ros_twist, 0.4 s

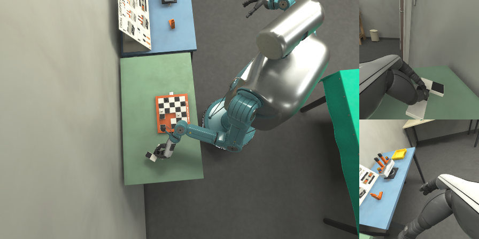R 319 -371 247, 51 63 -59, 54 -77 -35, 96, tips 15 -12 123, 21 106 124, 4 106 125. L 274 579 78, 54 51 -67, 68 -73 0, 3, tips 15 -33 124, 16 -57 126, 6 -44 66. Base. Camera 97 578 1399, 14 -17 -98, -82 -58 -1

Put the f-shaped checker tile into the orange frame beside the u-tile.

right_twist: {linear: {x: 0.000, y: 0.000, z: 0.000}, angular: {x: 0.00, y: 0.00, z: 0.00}}
right_gripper: {position: 0.096}
right_thumb: {thumb_x: 0.000, thumb_y: 0.000, thumb_z: 0.000}
right_index: {index_x: 0.000, index_y: 0.000, index_z: 0.000}
right_middle: {middle_x: 0.000, middle_y: 0.000, middle_z: 0.000}
left_twist: {linear: {x: 0.021, y: -0.054, z: 0.001}, angular: {x: 0.01, y: -0.01, z: -0.73}}
left_gripper: {position: 0.000}
left_thumb: {thumb_x: 0.000, thumb_y: 0.000, thumb_z: 0.000}
left_index: {index_x: 0.000, index_y: 0.000, index_z: 0.000}
left_middle: {middle_x: 0.000, middle_y: 0.000, middle_z: 0.000}
cmd_vel: {linear: {x: 0.000, y: 0.000}, angular: {z: 0.000}}
